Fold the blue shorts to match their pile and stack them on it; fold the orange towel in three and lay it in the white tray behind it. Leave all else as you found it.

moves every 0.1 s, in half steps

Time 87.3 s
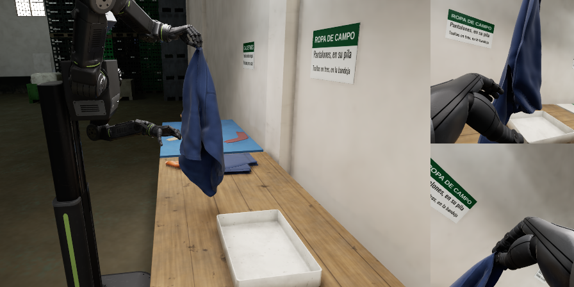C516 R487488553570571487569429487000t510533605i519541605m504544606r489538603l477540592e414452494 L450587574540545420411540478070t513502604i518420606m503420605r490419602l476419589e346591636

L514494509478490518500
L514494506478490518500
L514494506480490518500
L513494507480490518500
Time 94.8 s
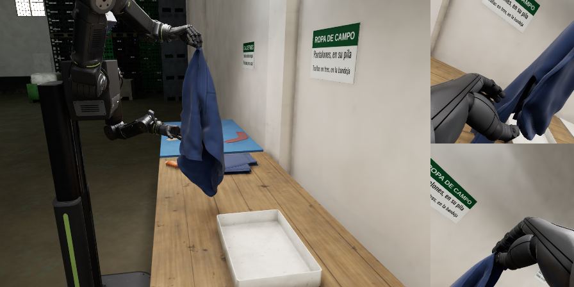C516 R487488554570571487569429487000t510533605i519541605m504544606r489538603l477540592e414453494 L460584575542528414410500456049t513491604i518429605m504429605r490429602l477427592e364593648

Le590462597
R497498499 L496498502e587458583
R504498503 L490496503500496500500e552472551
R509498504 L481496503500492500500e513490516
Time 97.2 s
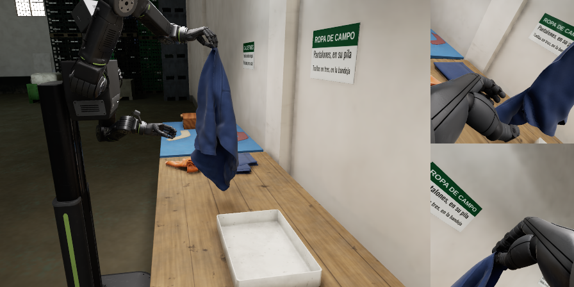C516 R502489570572568487567427487000t510533605i519541605m504544606r489538603l477540592e425453512 L450582582583529452449500414049t513491604i518429605m504430605r490429602l477427592e355594638

R502496529e498494535 L514504513500482500500e497504465
R500496530499500498500e501498531 L514504513500482500500
R499498528 L516504514500484500500
R499498528499498498500 L517504511500484500500
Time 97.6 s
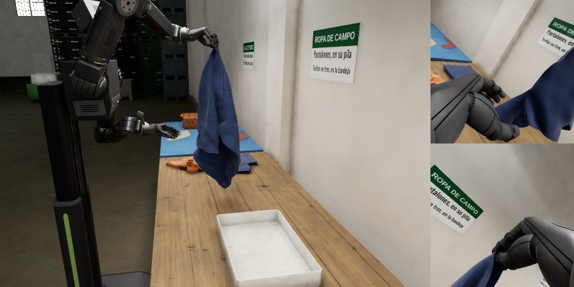C516 R502488575572568486566426487000t510533605i519541605m504544606r489538603l477540592e425452518 L453583585587529460459500409049t513491604i518429605m504430605r490429602l477427592e355595632

R500498525 L519504510500486500500
R498498522501500497500 L516504509500488500500
R496498514 L510504506500492500500
hold
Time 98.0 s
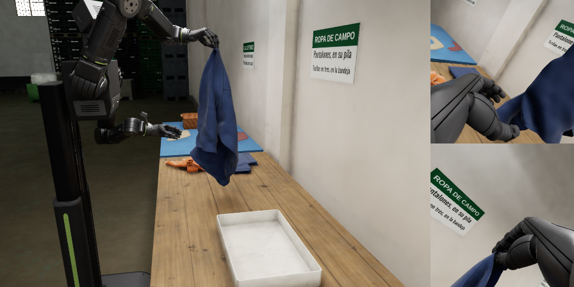C516 R503488579573567487566426487000t510533605i519541605m504544606r489538603l477540592e426452521 L456584587590529466465500406049t513491604i518429605m504430605r490429602l477427592e357595629

L498500501
hold
hold
hold
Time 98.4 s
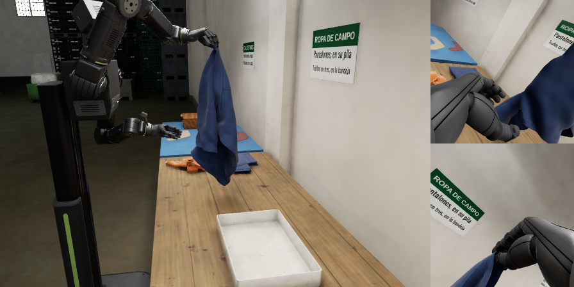C516 R503488579573567487566426487000t510533605i519541605m504544606r489538603l477540592e426452522 L456584587590529466465500406049t513491604i518429605m504430605r490429602l477427592e357595629

hold
hold
hold
hold
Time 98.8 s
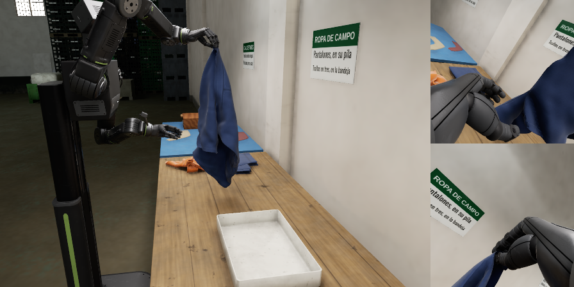C516 R503488579573567487566426487000t510533605i519541605m504544606r489538603l477540592e426452522 L456584587590529466465500406049t513491604i518429605m504430605r490429602l477427592e357595629

hold
hold
hold
hold
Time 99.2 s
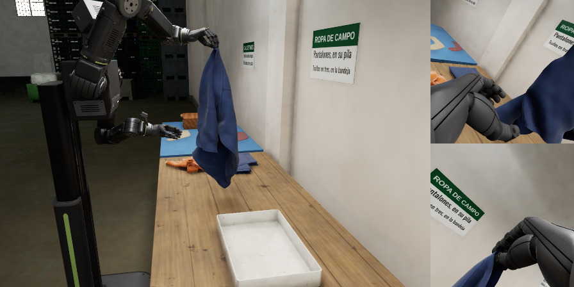C516 R503488579573567487566426487000t510533605i519541605m504544606r489538603l477540592e426452522 L456584587590529466465500406049t513491604i518429605m504430605r490429602l477427592e357595629

hold
hold
hold
hold
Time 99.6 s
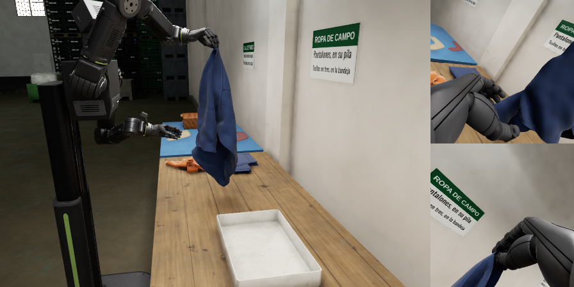C516 R503488579573567487566426487000t510533605i519541605m504544606r489538603l477540592e426452522 L456584587590529466465500406049t513491604i518429605m504430605r490429602l477427592e357595629

hold
hold
hold
hold
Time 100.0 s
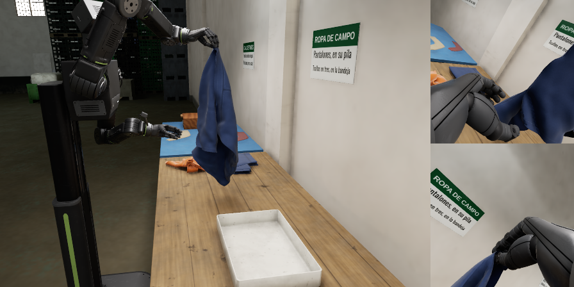C516 R503488579573567487566426487000t510533605i519541605m504544606r489538603l477540592e426452522 L456584587590529466465500406049t513491604i518429605m504430605r490429602l477427592e357595629

hold
hold
hold
hold
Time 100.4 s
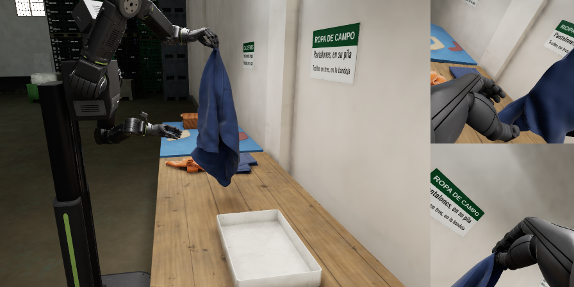C516 R503488579573567487566426487000t510533605i519541605m504544606r489538603l477540592e426452522 L456584587590529466465500406049t513491604i518429605m504430605r490429602l477427592e357595629

hold
hold
hold
hold
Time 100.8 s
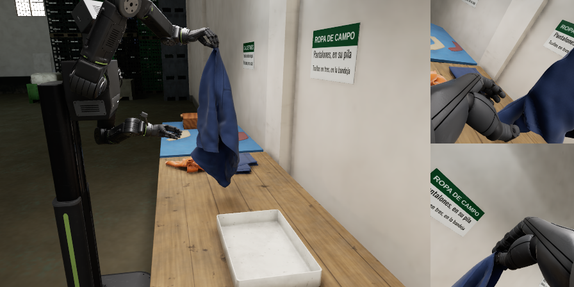C516 R503488579573567487566426487000t510533605i519541605m504544606r489538603l477540592e426452522 L456584587590529466465500406049t513491604i518429605m504430605r490429602l477427592e357595629

hold
hold
hold
hold
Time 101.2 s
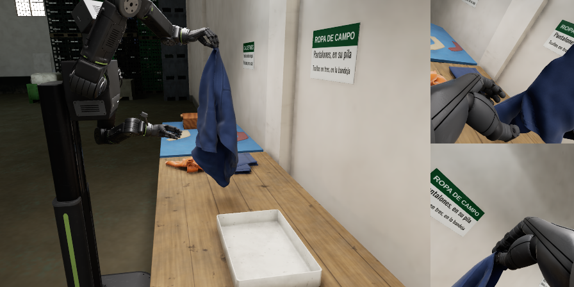C516 R503488579573567487566426487000t510533605i519541605m504544606r489538603l477540592e426452522 L456584587590529466465500406049t513491604i518429605m504430605r490429602l477427592e357595629

hold
hold
hold
hold
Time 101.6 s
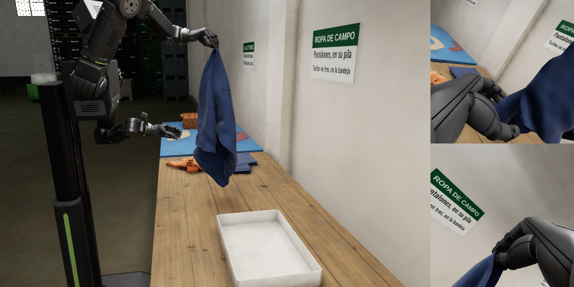C516 R503488579573567487566426487000t510533605i519541605m504544606r489538603l477540592e426452522 L456584587590529466465500406049t513491604i518429605m504430605r490429602l477427592e357595629

hold
hold
hold
hold
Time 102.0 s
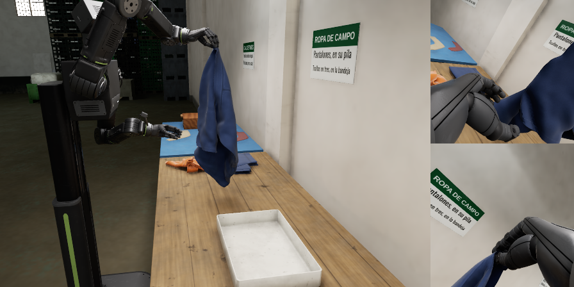C516 R503488579573567487566426487000t510533605i519541605m504544606r489538603l477540592e426452522 L456584587590529466465500406049t513491604i518429605m504430605r490429602l477427592e357595629

hold
hold
hold
hold
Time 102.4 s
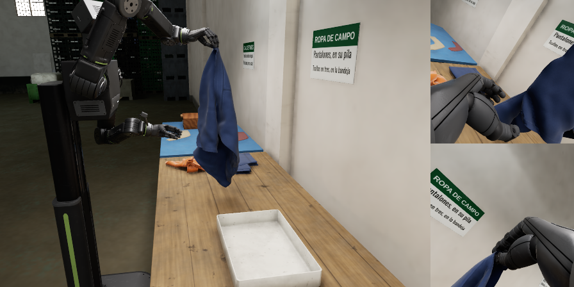C516 R503488579573567487566426487000t510533605i519541605m504544606r489538603l477540592e426452522 L456584587590529466465500406049t513491604i518429605m504430605r490429602l477427592e357595629

hold
hold
hold
hold
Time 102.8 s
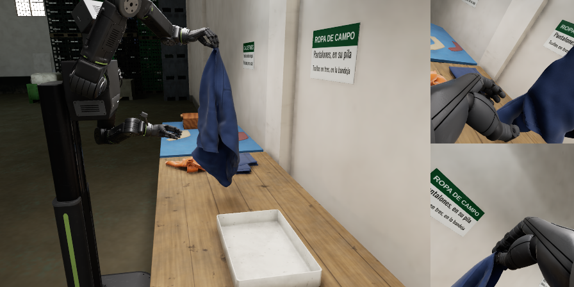C516 R503488579573567487566426487000t510533605i519541605m504544606r489538603l477540592e426452522 L456584587590529466465500406049t513491604i518429605m504430605r490429602l477427592e357595629

hold
hold
hold
hold
hold
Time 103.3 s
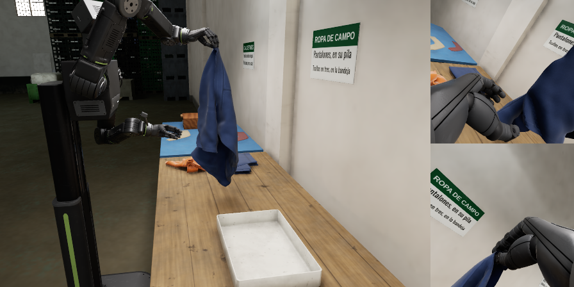C516 R503488579573567487566426487000t510533605i519541605m504544606r489538603l477540592e426452522 L456584587590529466465500406049t513491604i518429605m504430605r490429602l477427592e357595629

hold
hold
hold
hold
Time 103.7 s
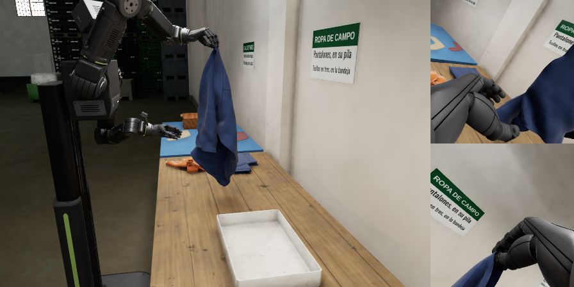C516 R503488579573567487566426487000t510533605i519541605m504544606r489538603l477540592e426452522 L456584587590529466465500406049t513491604i518429605m504430605r490429602l477427592e357595629

hold
hold
hold
hold
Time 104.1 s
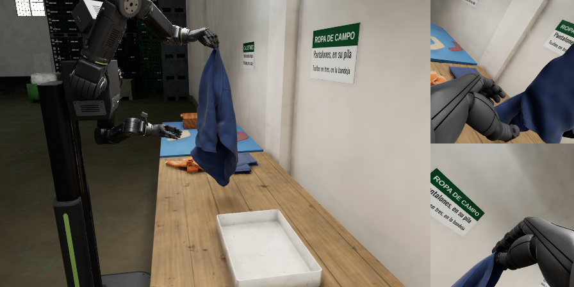C516 R503488579573567487566426487000t510533605i519541605m504544606r489538603l477540592e426452522 L456584587590529466465500406049t513491604i518429605m504430605r490429602l477427592e357595629

hold
hold
hold
hold
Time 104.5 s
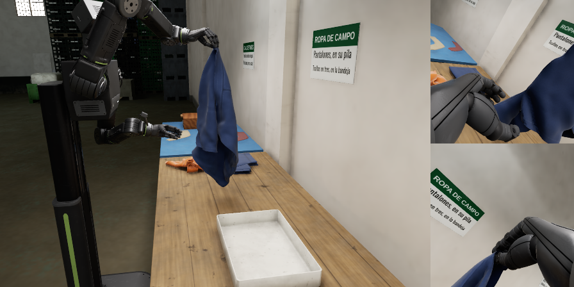C516 R503488579573567487566426487000t510533605i519541605m504544606r489538603l477540592e426452522 L456584587590529466465500406049t513491604i518429605m504430605r490429602l477427592e357595629

hold
hold
hold
hold
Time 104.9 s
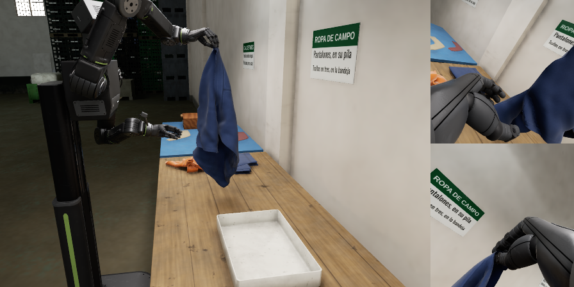C516 R503488579573567487566426487000t510533605i519541605m504544606r489538603l477540592e426452522 L456584587590529466465500406049t513491604i518429605m504430605r490429602l477427592e357595629

hold
hold
hold
hold
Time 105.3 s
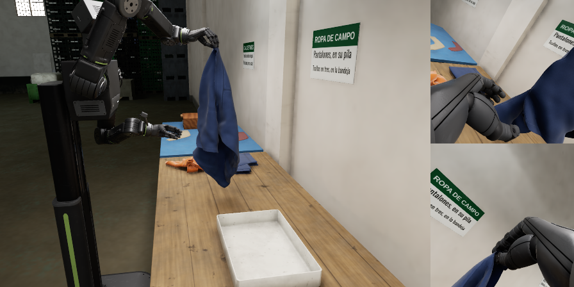C516 R503488579573567487566426487000t510533605i519541605m504544606r489538603l477540592e426452522 L456584587590529466465500406049t513491604i518429605m504430605r490429602l477427592e357595629

hold
hold
L500498500
L507502501500502500500
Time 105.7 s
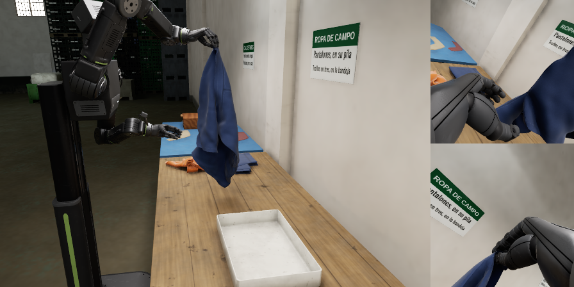C516 R503488579573567487566426487000t510533605i519541605m504544606r489538603l477540592e426452522 L456584587590529466465500406049t513491604i518429605m504430605r490429602l477427592e357595629

L518504500500504500500
L527508499500506500500
L533510498500508500500
L536512499500510500500
